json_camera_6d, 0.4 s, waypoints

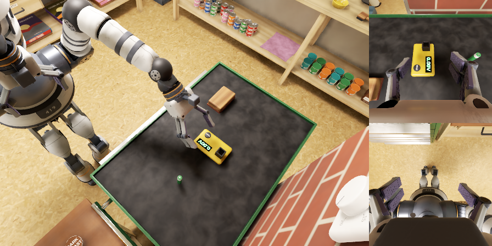R -384 -63 608, -5 50 87, -66 63 -40, 120. L 51 33 716, 51 78 37, -66 63 -41, 88. Camera 720, 5 -50 -87
{"right": {"position": [-0.384, -0.063, 0.608], "rotation": [0.750, 0.592, -0.296, -0.660, 0.635, -0.402], "gripper": 0.120}, "left": {"position": [0.051, 0.033, 0.716], "rotation": [0.546, 0.033, -0.837, -0.662, 0.630, -0.406], "gripper": 0.088}}

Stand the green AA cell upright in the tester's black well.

{"right": {"position": [-0.385, -0.063, 0.607], "rotation": [0.750, 0.591, -0.297, -0.660, 0.635, -0.402], "gripper": 0.120}, "left": {"position": [0.010, 0.099, 0.657], "rotation": [0.532, 0.026, -0.846, -0.668, 0.627, -0.401], "gripper": 0.044}}
